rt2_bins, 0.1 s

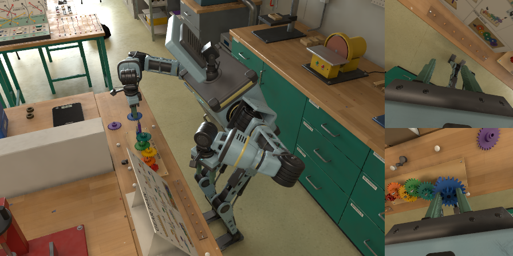R 453 -176 172, 0 0 -100, -12 -99 0, 33. L 345 383 194, -1 0 -100, 31 -95 0, 60. Base. Camera 777 1168 1131, -34 -71 -62, -90 44 -1

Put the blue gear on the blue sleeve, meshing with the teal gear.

0 130 137 121 128 128 129 205 128 128 128 128 128 128 117 128 128 128
